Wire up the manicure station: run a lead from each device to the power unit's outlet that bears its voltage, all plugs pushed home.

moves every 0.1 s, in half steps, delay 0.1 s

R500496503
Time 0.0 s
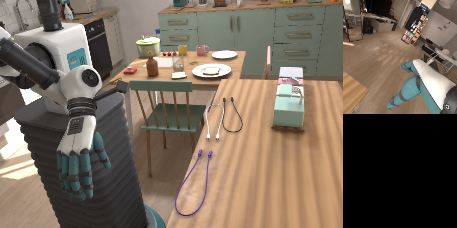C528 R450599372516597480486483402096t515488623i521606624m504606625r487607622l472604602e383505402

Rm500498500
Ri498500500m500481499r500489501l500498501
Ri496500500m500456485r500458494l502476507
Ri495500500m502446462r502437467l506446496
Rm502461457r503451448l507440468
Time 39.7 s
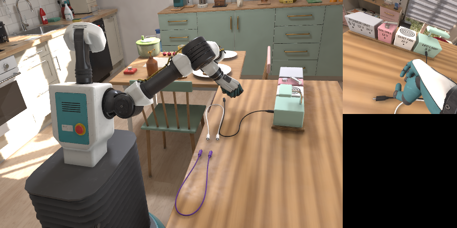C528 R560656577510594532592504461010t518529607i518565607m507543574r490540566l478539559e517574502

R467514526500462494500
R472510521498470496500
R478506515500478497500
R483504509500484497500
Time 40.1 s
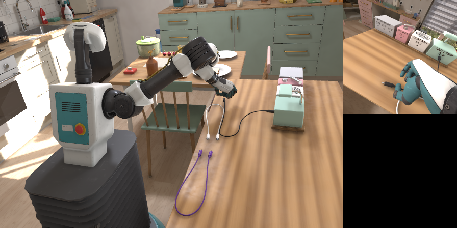C528 R555659582506594533598500482010t518529607i518565607m507543574r490540566l478539559e517574502

R490500505501490499500
hold
hold
hold
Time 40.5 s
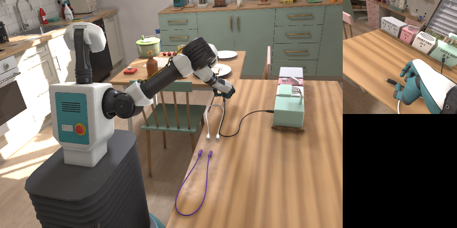C528 R554659583505594534599500486010t518529607i518565607m507543574r490540566l478539559e517575501

R502504513500500500500
R504514525500498500500
R504524528
R501528520500498500500
R500528508
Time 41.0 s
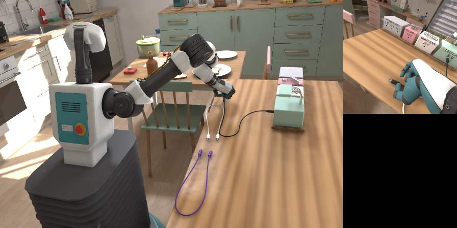C528 R555663587504594533599500487010t518529607i518565607m507543574r490540566l478539559e515573511

R499524501
R499518499
R497512497
hold
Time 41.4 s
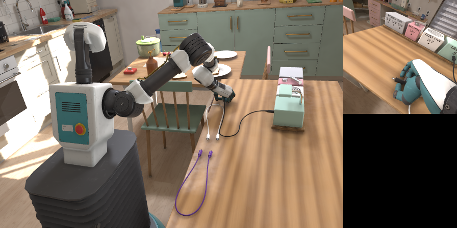C528 R555669588504594534599500487010t518529607i518565607m507543574r490540566l478539559e516574514

hold
R499496499t500505500i501495500
R499494499
Ri501495500
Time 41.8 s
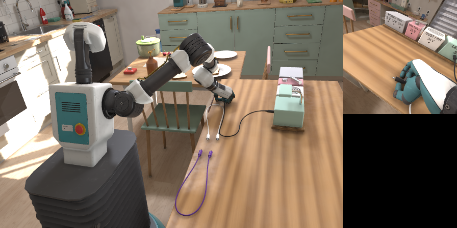C528 R555669588504594534599500487005t518533607i518561608m507543574r490540566l478539559e516574514

R499494499i500495500
Rt499500500i500495500
Rt500501498i500497498
Rt501511493i502490493m500500498r500500498l501500498
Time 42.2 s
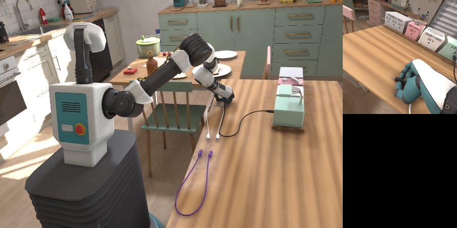C528 R555669588504594534599500487003t517533607i518557608m507543574r490540566l478539559e516574514

Rt503520488i504484488m500500497r500500497
Rt503520488i504483488m500500497r500500497l501500497
Rt503521487i505480487m500500497r500500497
Rm500500497r500500497l501500498
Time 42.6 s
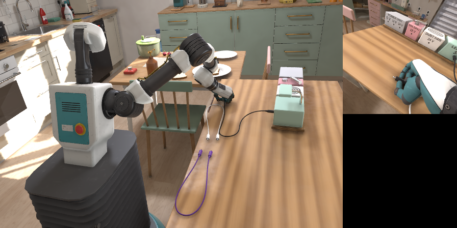C528 R555669588504594534599500487000t518536605i519557607m507544570r490540562l479539556e516574514

Rt502520488m500500497r500500497l500500498
R499490499t502521487m500500497r500500497l500500498
R499472499
R500450497500502500500m500500497r500501498l500501498
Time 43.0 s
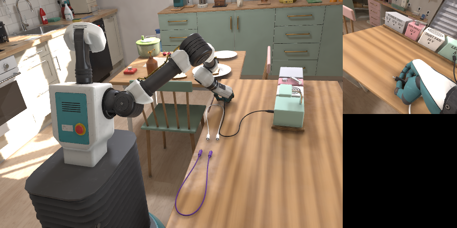C528 R555667588504594533599500487000t518536606i519557607m507544566r490540559l479539554e516574513

R503428491501512501500
R509418484504526504500
R515422473506540505500i505480485m500501498r499501499l500501499
R519436466506550508500
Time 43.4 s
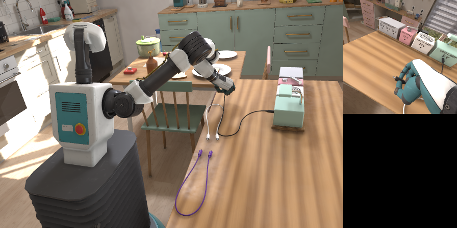C528 R557653585507593535596503473000t518536606i519557607m507544564r490541557l478541552e514570507

R516450463505552510500
R515460464503548508500r500501499l500501499
R510468466503542506500
R508474469502536504500
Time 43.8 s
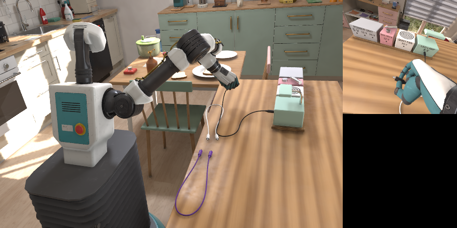C528 R561645579514593534582509443000t518536606i519557607m507545563r490542556l478542551e513568505

R505480474502530504500
R505482480500522503500
R503488489501512501500
hold
